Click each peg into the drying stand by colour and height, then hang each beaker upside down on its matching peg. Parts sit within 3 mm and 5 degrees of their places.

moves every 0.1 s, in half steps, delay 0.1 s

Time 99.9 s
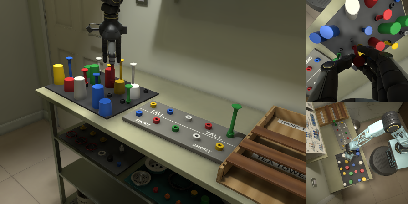C526 R463585525498599513484487598009t500486673i530508675m500519678r470508675e409435454

R587456447i500499500m500488497r500499500
R591468444
R593482441m500488496
R593494441
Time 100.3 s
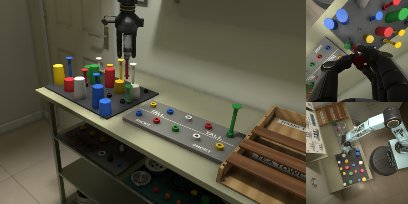C526 R481577514498599513484487598009t500486674i530508675m500519678r470508675e414437446

R594504439t500507498
R594510439
R592514438500498500500i500501500r500501500
R592518438t500506498m500489497
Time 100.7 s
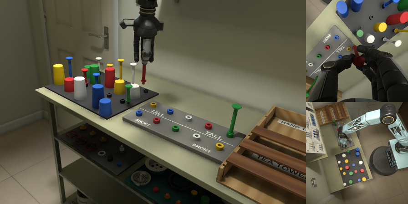C526 R500579501497599513484487598009t500486674i530508675m500518678r470508675e424443441

R592520438i500501501r500501501
R592522438499500497500t500505499i500501501r500501501
R591522437m500490497
R590522439t500505499m500491497
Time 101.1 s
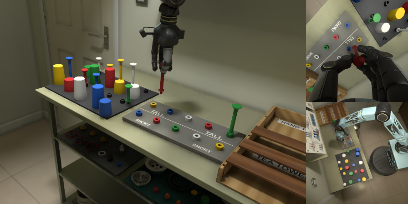C526 R519583488497599513483487598010t500485675i530509676m500518678r470509676e434452436

R591522440t500504499i500501500m500492497r500501500
R590524442t500502500i500502501m500493498r500502501
R591524440t500501500
R590522439t500501500i500502501m500494498r500502501
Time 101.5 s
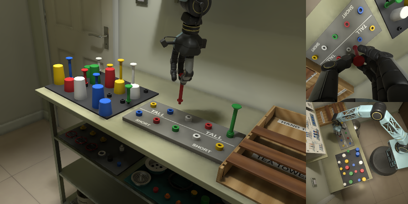C526 R538588476497599513483487598011t500484675i530510677m500519678r470510677e445464431

R588522441t500500499i500502501r500502501
R584522444t500499500m500495499
R571522453m500496499
R557518463t500502500m500495499
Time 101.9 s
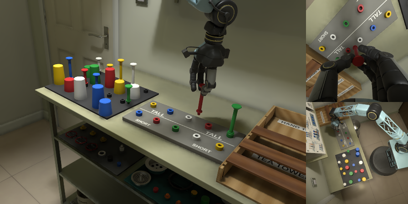C526 R555593464497599513483487598012t500482676i530512678m500518678r470512678e455478427

R537510476t500504499
R523506486
R509502494t500503499
R504500498t500501500
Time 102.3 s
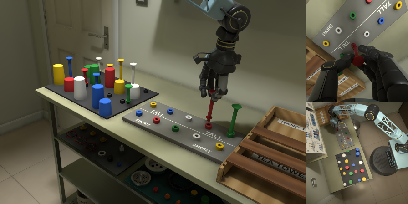C526 R561595460497599513483487598011t500483676i530512678m500518679r470512678e458484426

Rm500496499
Ri500501500r500501500
Rt500501500m500497499
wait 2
R498506499
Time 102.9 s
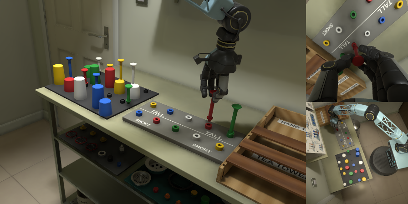C526 R561594460498599513483487598012t500482676i530513678m500518679r470513678e458484426

R498512499498500499500
R499516497
R500514500
R500512500i500501500
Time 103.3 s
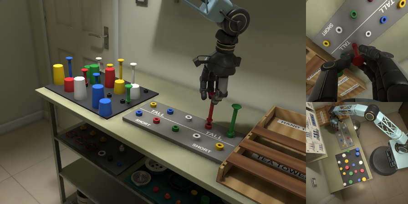C526 R561597460498599512483488598012t500482676i530513678m500518679r470513678e458485426

R500508500r500501500
hold
hold
Ri500499500
Rt500502499m500496499r500499500
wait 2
R499502497502500501500t500506498i500498499m500494498r500497499
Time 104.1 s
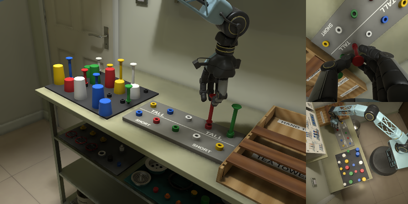C526 R561598460498599512483488598011t500483676i530513678m500518679r470513678e458485426

R500506496503500502500t500512495i500494498m500491497r500494498
R500510496504500500500t500518492i500491497m500487495r500491497
R500512496
R498514496t500514494m500484494
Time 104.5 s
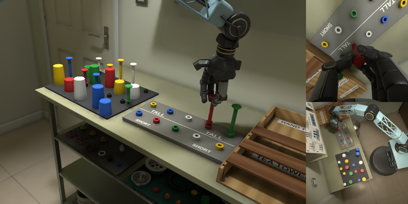C526 R561599459498599514483485597007t500488674i530505675m500519678r470505675e459486424

R499518497i500498499m500482494
R499520497
R501516498t500512495
hold
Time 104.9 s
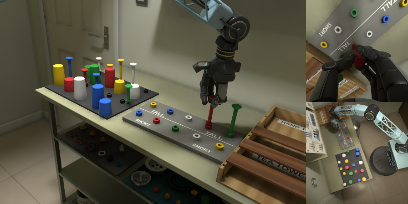C526 R561601459498599515483485597007t500489674i530504674m500519678r470504675e459487424

R498514499
hold
hold
hold
R498516496i500499499m500480493r500499499
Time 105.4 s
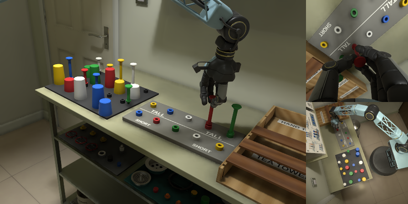C526 R561601459498599515483485597007t500489674i530504674m500519678r470504675e459487424

R497520493t500512495r500498499
R497524493i500499500
R498524496
Rt500515493m500484496
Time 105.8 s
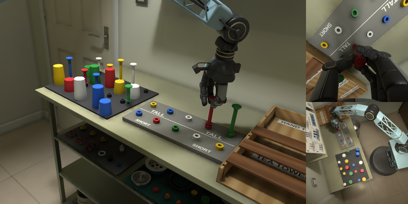C526 R561601459499599515483485597007t500489673i530503674m500520678r470502674e459487424

hold
R499522497
hold
hold
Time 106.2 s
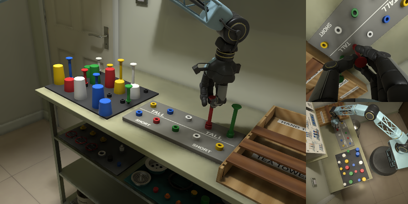C526 R561602459499599515483485597006t500492672i530503674m500522679r470502674e459487424

hold
R497510498t500506497m500490498
R497502498t500499500m500499500
R498500499i500501500m500499500r500501500
Rt500499500m500500499
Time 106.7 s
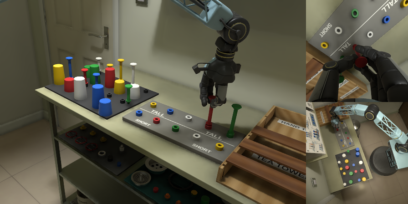C526 R561601459498599515483485597009t500491673i530503674m500524679r470502674e459487424

Rt500499500i500502500r500502500
Rt500499500i500502500m500501500r500502500
Rt500494500i500506501m500504500r500506501
Rt500486502i500515503m500507500r500515503
Ri500515503r500516503
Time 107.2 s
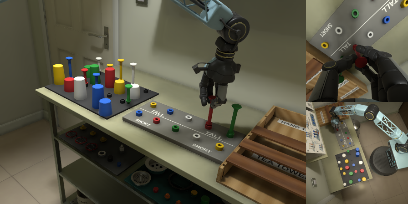C526 R561602459498599514483486597013t500489673i530505674m500525679r470505674e459487424

Rt500491502i500512502m500501499r500513502
R499498502i500506501m500498499r500507501
R499488509t500494501i500507501m500501500r500507501
R499478516t500492501i500509501m500505500r500508501
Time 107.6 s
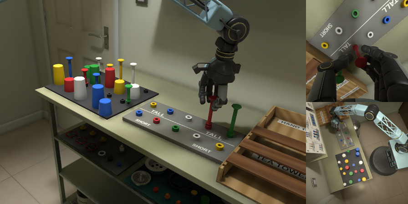C526 R561602459498599514483486597029t500477675i530521677m500529678r470521677e459487424

R500474514t500491501i500509501m500507500r500509501
R498478506m500504500
R500478500m500501500
R500474500t500502500i500497500m500498500r500498500
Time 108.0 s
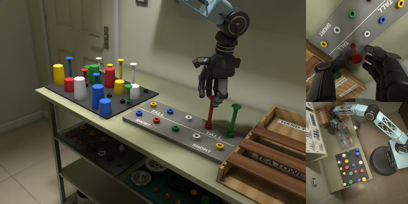C526 R561597461498599514483486597043t500468676i530530678m500535678r470530678e458484425

R500472500497500501500t500507500i500493500m500494500r500494500
R500474500493500500500t500510500i500490500m500491500r500490500
R501482503491500499500t500511500i500489500m500489500r500489500
R500490504491500499500t500511500i500489500m500489500r500488500
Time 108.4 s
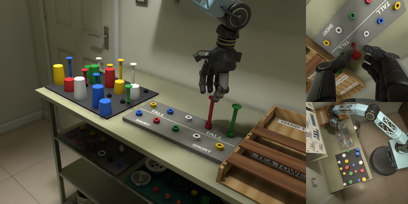C526 R561591461498599511483489598030t500475676i530523679m500528678r470524678e457482427

R499498502491500499500t500505500i500494500m500489500r500495500
R500500500491500499500t500505500i500496500m500495500r500495500
Rm500494500
R499502502t500502499i500498499m500499499r500498499
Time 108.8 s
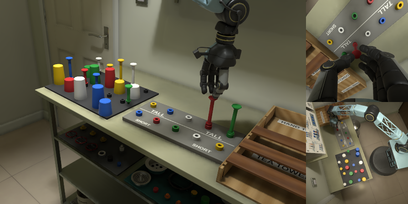C526 R561591461499600505483495598011t500483676i530515679m500517678r470515678e456482430

Rt500506498i500496499m500496499r500496499
R500504500t500501500i500499500m500498500r500499500
R499506502t500503499i500498499m500498500r500499500
R499508502t500498501i500501500r500501500
